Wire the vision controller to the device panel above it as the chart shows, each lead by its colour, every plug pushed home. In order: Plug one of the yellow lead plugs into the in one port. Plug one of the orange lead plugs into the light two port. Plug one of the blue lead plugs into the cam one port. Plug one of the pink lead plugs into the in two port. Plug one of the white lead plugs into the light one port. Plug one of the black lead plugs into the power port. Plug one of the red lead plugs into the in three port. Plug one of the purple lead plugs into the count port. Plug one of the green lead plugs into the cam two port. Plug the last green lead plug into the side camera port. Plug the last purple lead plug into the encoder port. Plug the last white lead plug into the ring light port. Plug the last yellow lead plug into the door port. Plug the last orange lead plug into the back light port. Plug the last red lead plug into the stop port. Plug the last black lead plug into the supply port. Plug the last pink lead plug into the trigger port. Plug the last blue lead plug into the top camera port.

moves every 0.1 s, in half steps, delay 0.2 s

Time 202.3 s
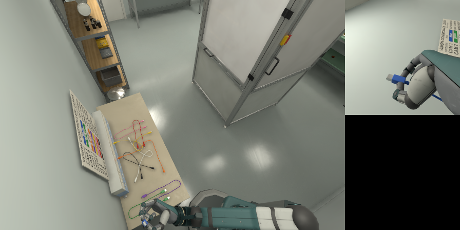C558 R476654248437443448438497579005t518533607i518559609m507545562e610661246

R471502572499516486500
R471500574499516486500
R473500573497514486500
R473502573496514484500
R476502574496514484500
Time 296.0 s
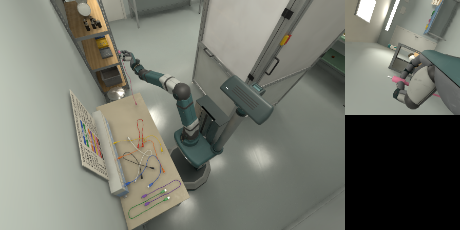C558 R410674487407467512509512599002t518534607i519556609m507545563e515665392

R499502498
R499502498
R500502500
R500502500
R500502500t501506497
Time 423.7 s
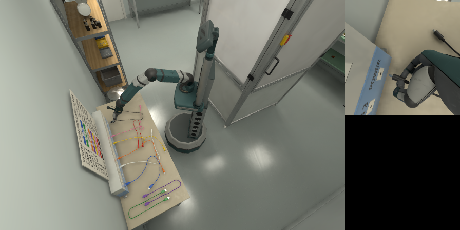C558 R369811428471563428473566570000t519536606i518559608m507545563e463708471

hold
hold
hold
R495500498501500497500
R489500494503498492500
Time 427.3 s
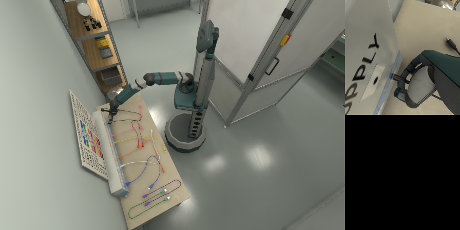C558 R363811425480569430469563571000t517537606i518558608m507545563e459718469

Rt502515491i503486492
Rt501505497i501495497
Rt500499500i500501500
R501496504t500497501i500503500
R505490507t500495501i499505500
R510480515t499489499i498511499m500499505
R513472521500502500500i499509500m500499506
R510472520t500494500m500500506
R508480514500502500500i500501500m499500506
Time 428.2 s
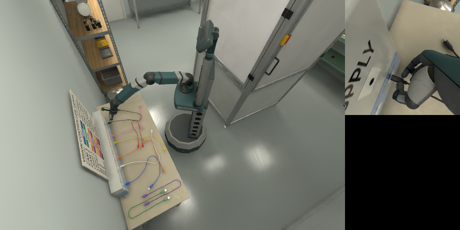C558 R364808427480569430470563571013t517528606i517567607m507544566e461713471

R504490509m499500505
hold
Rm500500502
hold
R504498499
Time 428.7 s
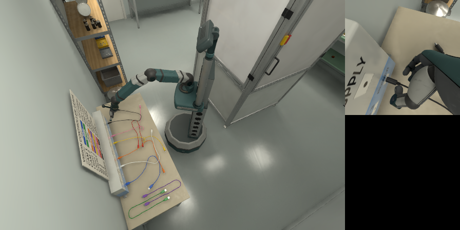C558 R366804430479569431471563572018t517524607i517570608m506544574e462709472

R515486494501494502500
R531476486503486503500
R550470474509470505500
R566472465514454507500
R576480459517440510500
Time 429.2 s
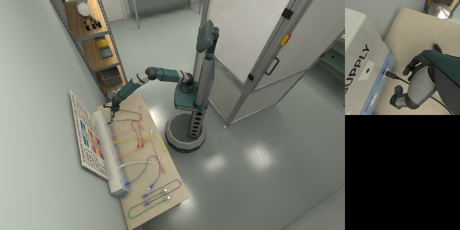C558 R372800427485570431461560569018t517524607i517570608m506544574e466703471

R581490455522430513500
R586494451524422516500
R588496450524420516500
R590496449524420518500
R589496447524418518500
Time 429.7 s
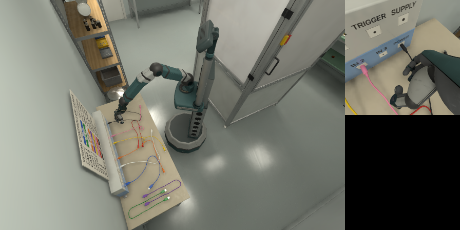C558 R395798416516583447417540539018t517524607i517570608m506544574e476692468

R590496445524418518500
R594496443525418520500
R596498444523418521500
R599502446522418522500
R599510446519424520500
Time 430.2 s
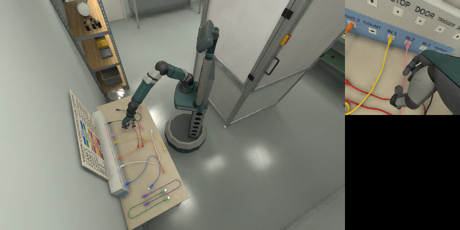C558 R420798404525596485406521474018t517524607i517570608m506544574e487685463

R598516448516432519500
R584518456512446514500
R562514467508462510500
R535508480504480505500
hold
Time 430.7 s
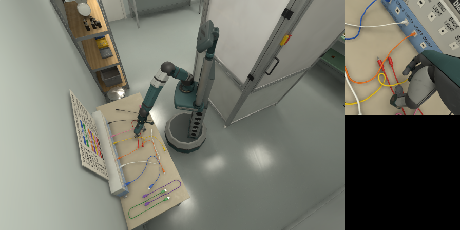C558 R441801394510599510431514429018t517524607i517570608m506544574e495682457

hold
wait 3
R502500499
hold
hold
hold
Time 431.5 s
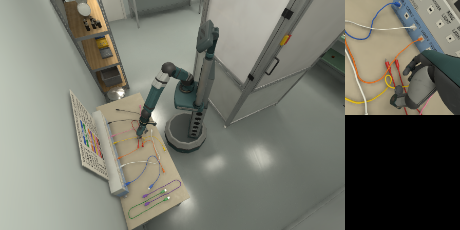C558 R443802393510599510433514427018t517524607i517570608m506544574e496682456

Rt504502501i499503502m500500501
Rt525515503i499520508m500499515
Rt543534495i501548505m498529545
Rt543551481i508558494m497582543
Rt521557469i510548482m499601512
Rt496549469i508525485m501574485
Ri504511491
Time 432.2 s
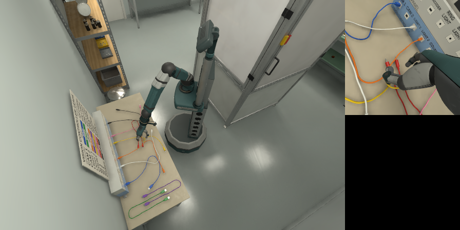C558 R443802393510599510433514427032t567565599i521626611m503598627e496682456

Rt491512491i502502498m500506495
Rt497497506i502492507m500475514
Rt494488514i503488512m500420512
Rt485482518i502475518m501398471
Rt479482513i501479514m501427444
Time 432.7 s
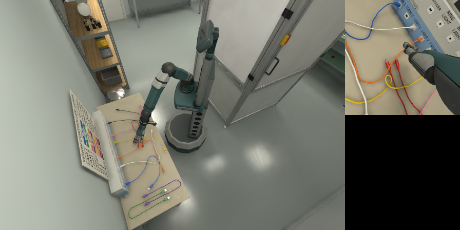C558 R443802393510599510433514427019t558600578i527638603m504630620e496682456

Rt482487509i500485509m501473451
Rt489494502i500496501
Ri500498500m500500493
Rt499498499i500501499m500501495
R500510500i500500499m500501496
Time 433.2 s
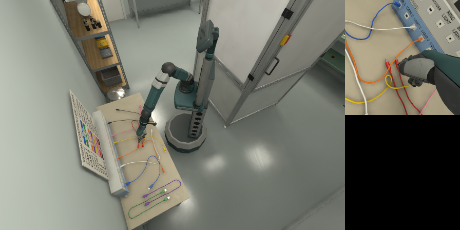C558 R443802393510599510433514427000t533580595i528610623m505539569e496682456

R501526502i501503498
R499540503
R499548503i501504498
R499546503
R500538500
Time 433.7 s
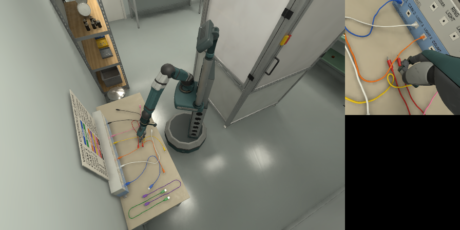C558 R443808393510599510433514427000t533578594i528606624m505540564e493686453

R498528501
R494522500
R487514499
R480504497500502500500
R477502496500504500500
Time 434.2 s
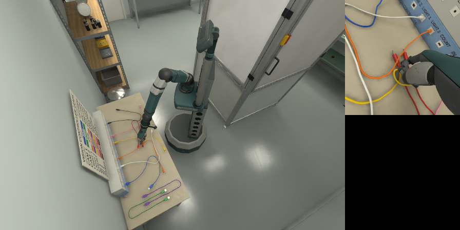C558 R442817393510599510433514427000t533578594i529606624m505540564e490691450

R474502495500504500500i500504497
R473500496i500505497
R471500498500504500500i500505496
R473502498i500506495
R473500498500502500500
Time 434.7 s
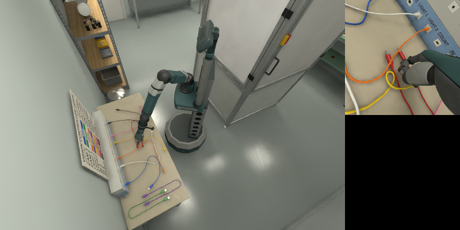C558 R436817392510599510431514429000t533578594i529607624m505540564e487694450

R478494498500502500500
R488482498i500499501
R496468500i500498502
R498448501
R501436502
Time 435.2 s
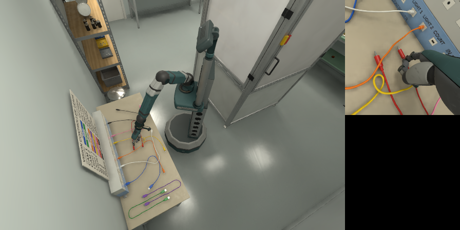C558 R431815391510599510429514431000t533578594i529611620m505540564e486693451

R500430500
R500444500
R500474500
hold
R500500500
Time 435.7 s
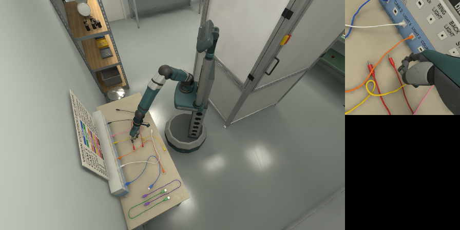C558 R430799391510599510429514431000t533578594i529609621m505540564e491686455

hold
Rt500498502
Rt499485515i496500501m500501501
Rt493453531i491498502m500502505
Rt488427527i491496502m501502507
Rt486430513i492496502m501501506
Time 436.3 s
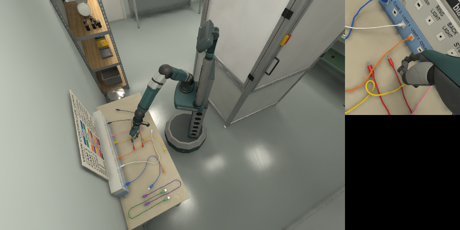C558 R430799391510599510429514431000t533569604i526610622m505540565e491686455

Rt488454499i495498500m500502505
Rt493477496i497499500m500502504
hold
hold
hold
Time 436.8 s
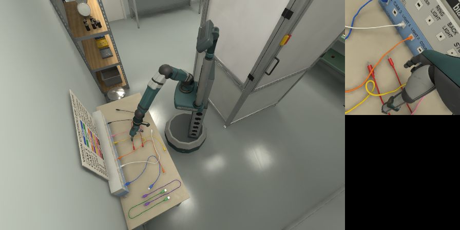C558 R430799391510599510429514431070t516490624i516606623m506543574e491686455

hold
hold
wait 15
R496498495491512499500t500516502i500484501
R489498489480526499500t500517500i500481497
R483500485469538497500t500514497i500484493
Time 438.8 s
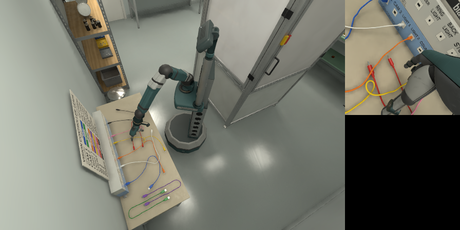C558 R430799390510599507427513433066t515492624i516601624m506544575e491686456

R479508480460548497500t500509492i501487484
R479520480452554493500t500511484i500489487
R479530480447556491500t501510486i501490492
R480542482446550489500t501511491i501492498
R482548481449544490500t501510496
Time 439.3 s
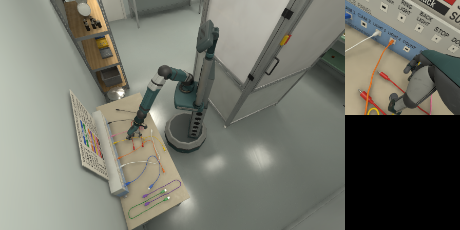C558 R425803384510593465405499469030t516515610i516575608m506544575e488689454

R485548484458532491500t500505498i501494498m500500499
R487542488469522493500t500500499i500499500
R491524495481512497500t500501500
hold
R501500502t500502500i500498499
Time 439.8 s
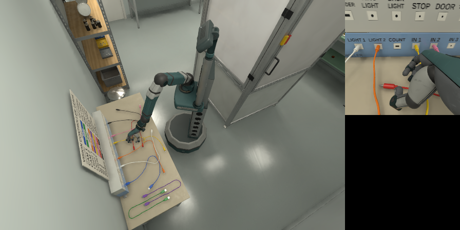C558 R421813378503576435400500496019t517522606i517569608m506544574e482700449

Ri500501500m500500501
R499502498t500504500i500497500
R499508487501496502500t500504499i500496499m500500499
R500516474500494506500t500503500i500497500m499500500
R500524468500492506500t501504499i501496499m500500499
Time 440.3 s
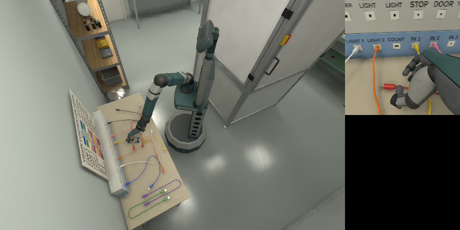C558 R421813377503575434400499495013t517527606i517566607m506544574e482701448

R501528470500492506500t501501501i500500501m500500501
R501526480t500502499i500496499m500500499
R500524494499498503500t500499501i500501501m500500501
R500522500
R500516500
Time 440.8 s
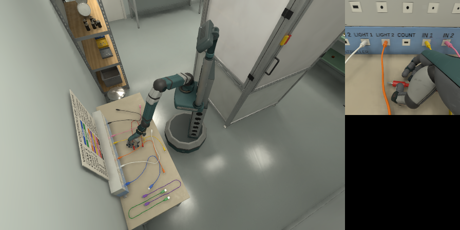C558 R421820371503576435401495490009t517530606i518563607m506543573e480709444

R500510500t500499500
hold
hold
Rt499499501
Rt499504501i500495500
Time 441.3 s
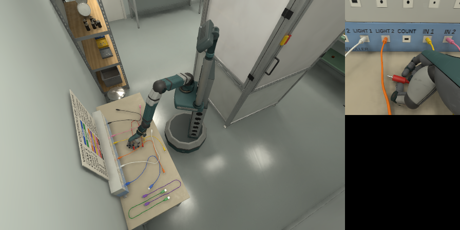C558 R421822371502576435401495490010t518529606i518565608m506543574e480711443

hold
Ri500495500
Rt499503500i501494500
hold
Rt499501500i500500499
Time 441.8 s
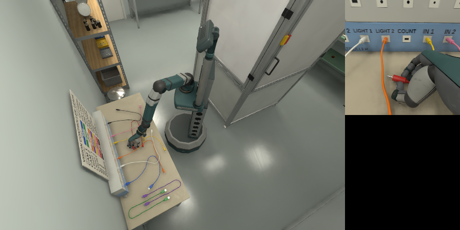C558 R421822371502576435401495490004t519533606i518559609m506543574e480711443

Rt499501499i500497498
Rt499503498i501494497m500500497
Rt499504498i501493497
Rm500500497
R499502503m500500497
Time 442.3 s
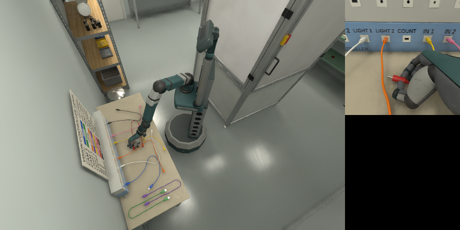C558 R421822371502576435401495490002t519534606i519557608m506543572e480711443

R501502502m500500497
Rm500500497
R500500500t499505498i501493497m500500497
R500492500t500508496i502490495m500500497
R500480500t500509496m500500497
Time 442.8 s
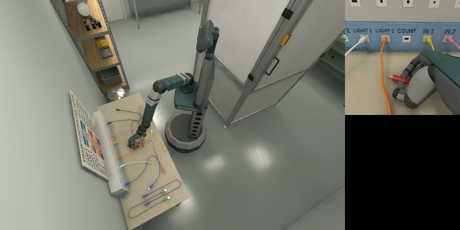C558 R421822371503576435401495490001t519534606i518557608m506543567e480711443

R500464500t500506497i502493496m500500497
R502454499t500504498i501496498m500501498
R507450495
R513452488500498500500m500501499
R522456480500494500500i500495498
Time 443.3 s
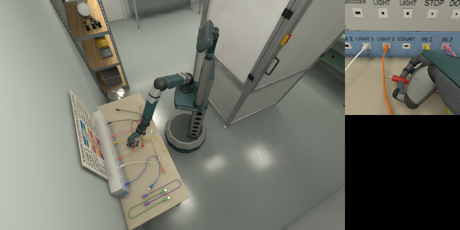C558 R422813371503575434401495490002t519534606i519557608m506544563e483704445

R530460473500492500500
R533462463498492501500
R534466456497492499500
R535470452496492500500
R534472450492492501500
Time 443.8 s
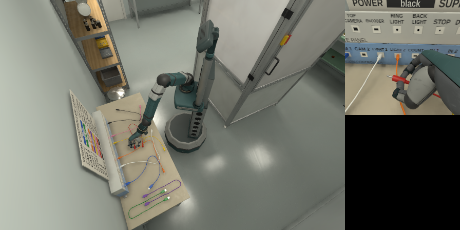C558 R429802363507575434401494484002t519534606i518557608m506545563e489697445

R535474447492492501500
R532474446492492501500
R532474444492492501500
R532476446492492501500
R534476445489494500500
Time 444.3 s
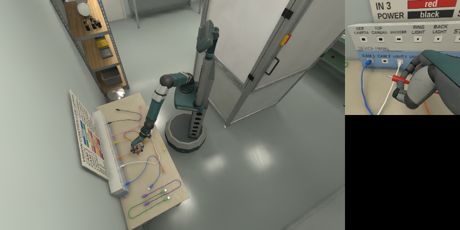C558 R438795349510570430403492478002t519534606i518557608m506545563e494697442

R534476445489494500500
R532474446492492501500
R533476448492492501500
R533476448491494499500
R532476446491494499500
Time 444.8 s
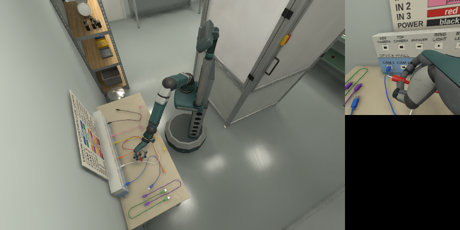C558 R447788334514565425405489472002t519534606i518557608m506545563e498698437

R531476449491494499500
R530476451491494499500
R524482463494496500500
R517488474496496500500
R507492486
